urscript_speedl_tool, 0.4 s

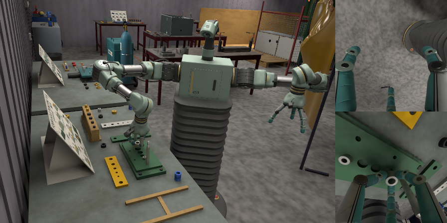R -102 693 1129, -10 97 22, -40 -24 89, 22, tips 0 -19 146, 17 9 146, -17 10 146. L 611 525 1124, 0 100 0, -100 0 10, 142, tips 0 82 147, 71 -41 147, -71 -41 147. Base. Camera 753, 3 41 91, 100 -7 0

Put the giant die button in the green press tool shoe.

speedl(in_tool([0.001, -0.004, 0.001, 0.00, 0.00, 0.00]), a=5) # right
rq_move(241) # right
set_thumb([0.000, 0.000, 0.000]) # right
set_index([0.000, 0.000, 0.000]) # right
set_middle([0.000, 0.000, 0.000]) # right
speedl(in_tool([0.001, 0.000, 0.000, 0.00, 0.00, 0.00]), a=5) # left
rq_move(0) # left
set_thumb([0.000, 0.000, 0.000]) # left
set_index([0.000, 0.000, 0.000]) # left
set_middle([0.000, 0.000, 0.000]) # left
set_base([0.000, 0.000, 0.000])
